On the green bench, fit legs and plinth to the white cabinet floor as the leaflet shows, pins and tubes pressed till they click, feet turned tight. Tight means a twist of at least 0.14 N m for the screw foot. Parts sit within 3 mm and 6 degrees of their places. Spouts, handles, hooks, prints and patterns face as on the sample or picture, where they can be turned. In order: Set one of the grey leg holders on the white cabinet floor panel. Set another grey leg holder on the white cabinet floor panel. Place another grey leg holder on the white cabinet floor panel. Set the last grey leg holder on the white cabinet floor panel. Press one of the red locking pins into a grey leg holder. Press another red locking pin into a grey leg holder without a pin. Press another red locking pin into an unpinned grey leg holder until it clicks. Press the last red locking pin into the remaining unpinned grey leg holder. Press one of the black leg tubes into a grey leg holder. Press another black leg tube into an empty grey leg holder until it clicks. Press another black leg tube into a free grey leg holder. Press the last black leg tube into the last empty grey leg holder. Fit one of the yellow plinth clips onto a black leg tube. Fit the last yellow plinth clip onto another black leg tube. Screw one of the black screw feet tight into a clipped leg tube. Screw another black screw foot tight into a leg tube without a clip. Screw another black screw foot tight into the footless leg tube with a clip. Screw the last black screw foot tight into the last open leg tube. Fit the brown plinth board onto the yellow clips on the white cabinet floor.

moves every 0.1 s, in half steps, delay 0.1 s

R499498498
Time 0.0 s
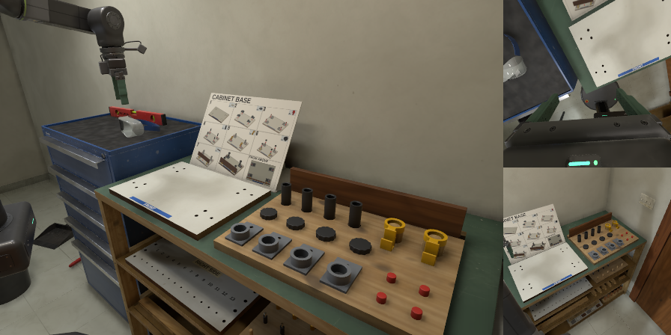C522 R394541500500600500549500413110e333453436

B501498501
B503491504
R501500498 B506482509
B510473513
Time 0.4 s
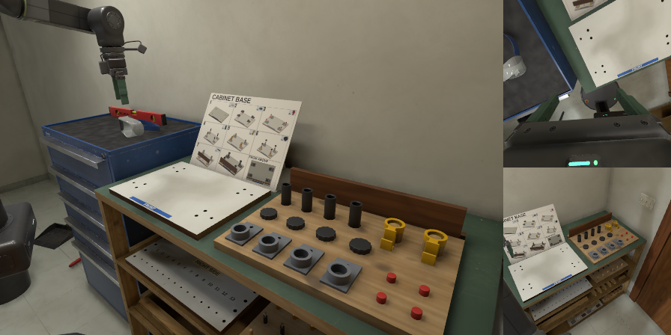C522 R394541499500600500550500413110e334453435

B513466517
B516459520
B518452523
B520447526
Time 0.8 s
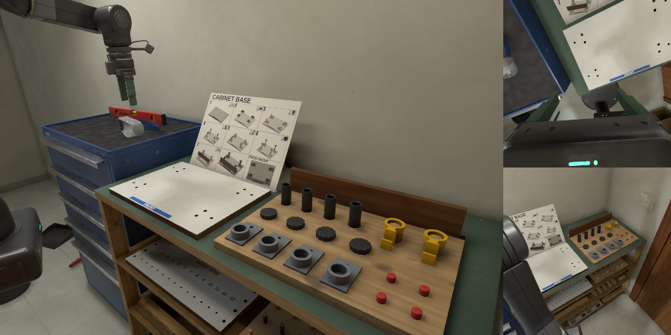C522 R403541493500600500555500416110e344453427

B522443529
B524440530
B525437531
B525436531
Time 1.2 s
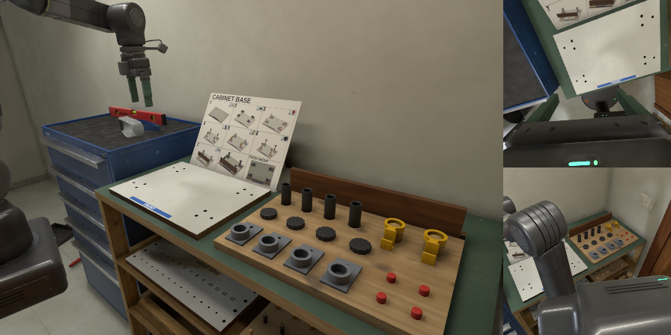C522 R415541485500600500561500421110e364453414

B524437531
B523439531
B523442529
B521446527
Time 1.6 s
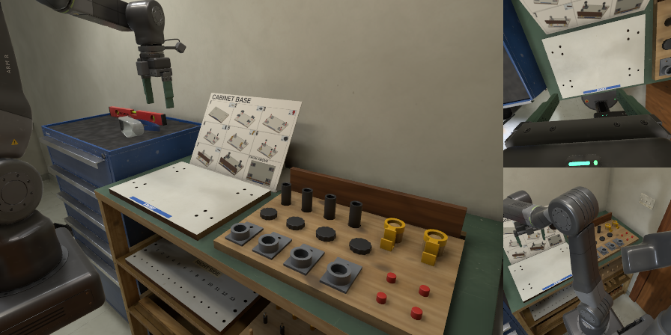C522 R433541475500600500569500428110e386453400

B519451524
B516457522
B514463518
B511471514
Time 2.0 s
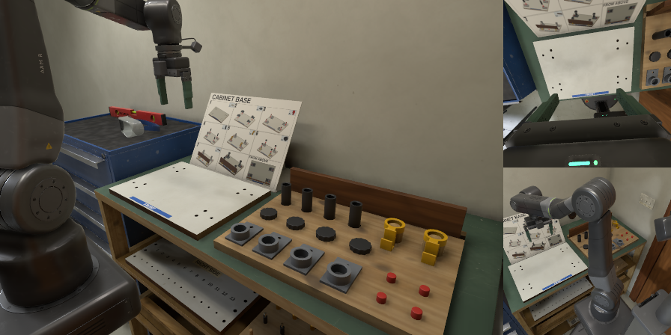C522 R444541471500600500574500432110e405453392

B508479510
B504488506
hold
hold
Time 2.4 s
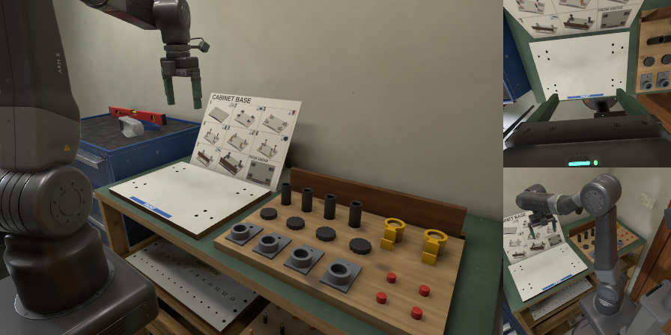C522 R450541468500600500576500435110e414453388

hold
hold
hold
R510496483
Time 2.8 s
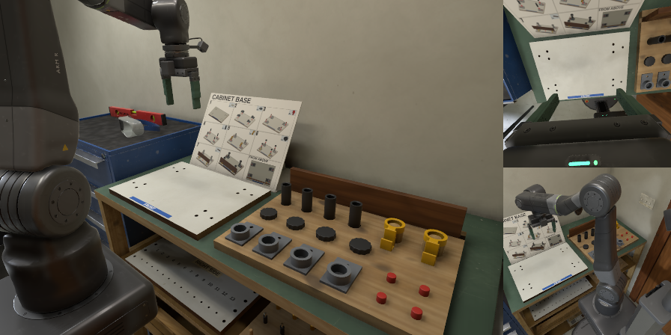C522 R449541469500600500576500435110e414453388

R520498465
R534522438500498500500
R547552418
R552568410
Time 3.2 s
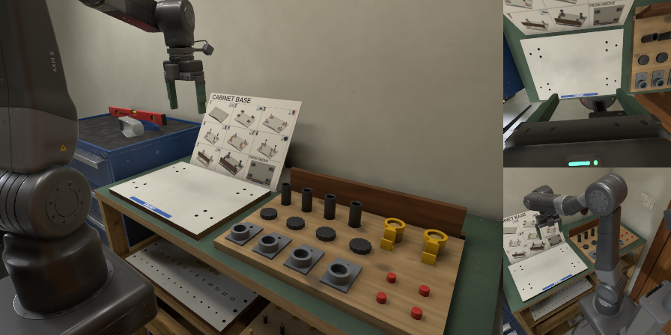C522 R454543461500600500576500435110e414452384

R554572408500498500500
R554574408
R554574408
R554574408500498497500
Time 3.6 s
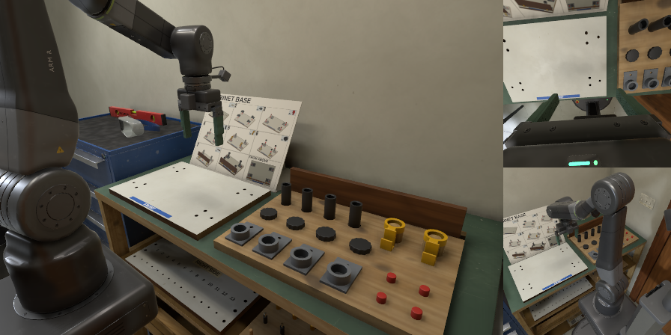C522 R467561439499600500577501436110e416452380

R555574409
R554574411498498499500
R554574411
R552574410500498500500
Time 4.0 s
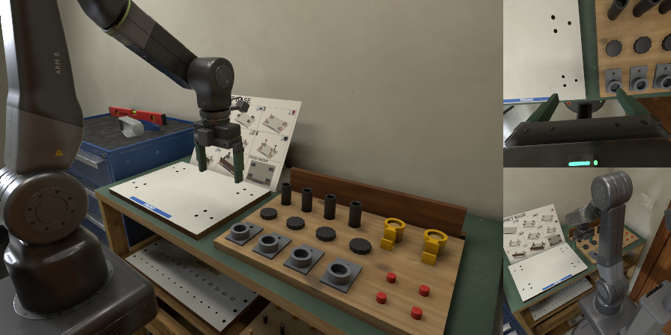C522 R479577419499600500578500437110e423453382

R549570415500498500460
R539554435498498499460
R526534457500498497460
R512516479500500497460
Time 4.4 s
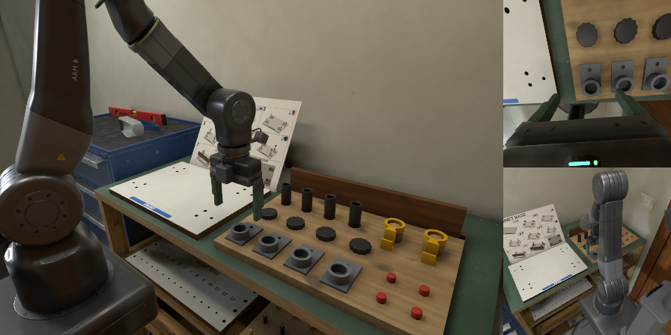C522 R489591403499600500579501439095e437456386

R503504495498500499474
hold
hold
hold
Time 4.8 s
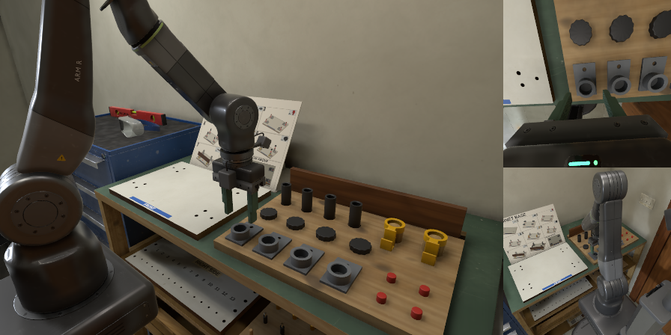C522 R490592401500600500579500439059e439457386

hold
R498500499
hold
hold
R496498499
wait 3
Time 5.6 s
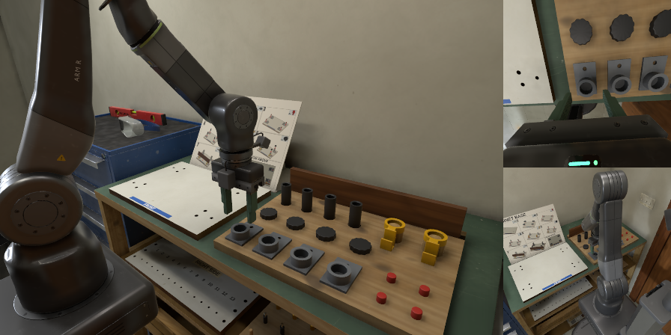C522 R489592401500600500579500439059e439457386

R500514500
R499530502
R499540502
R497540500
R497536500
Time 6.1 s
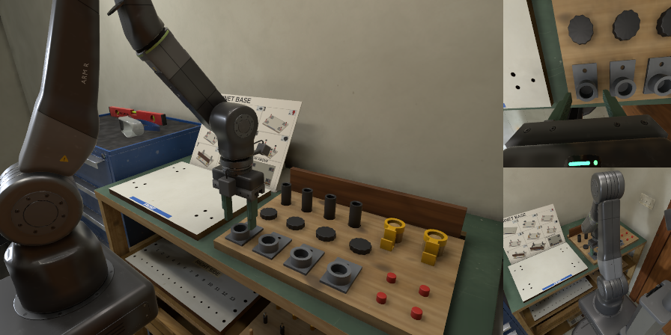C522 R489598401500600500579500439059e444459390

R497530500501500498460
R498516499501500498460
R498504499500500500460
hold
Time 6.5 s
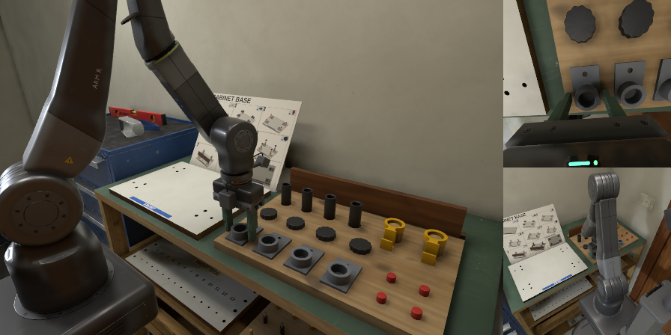C522 R489604402500600500579500439059e449462393

hold
R498498499500500500460
R498494499500500500490
R496478502500500500490
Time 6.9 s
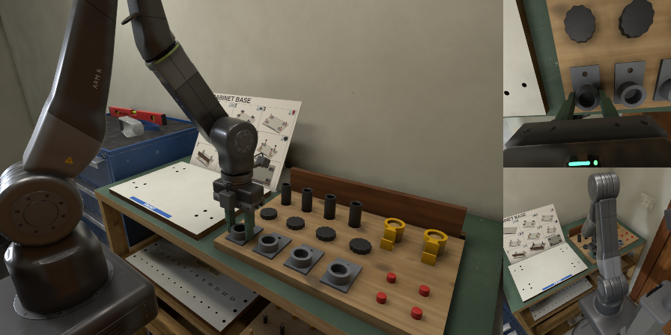C522 R489604402500600500579500439043e449462393

R489460509500496500490
R460456535500480500500
R430464563500464500500
R413476580500456500500
